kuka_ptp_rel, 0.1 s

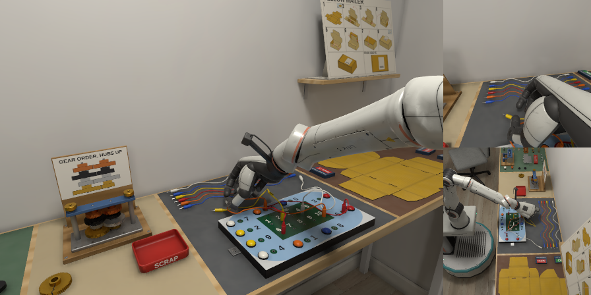R joints 13 3 112 39 31 -20, 683 -12 33, 24 51 -82, 91 -42 0, 9, tips 25 45 155, 25 88 157, 9 62 105, -14 57 94, -30 56 84. Torso joints 296. Base. Camera 90 313 419, 84 -44 -31, -48 -88 -3

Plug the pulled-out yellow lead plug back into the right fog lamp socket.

PTP_REL {A1 -0.89, A2 0.57, A3 0.09, A4 0.58, A5 -1.20, A6 0.46}
GRIP(8.6)
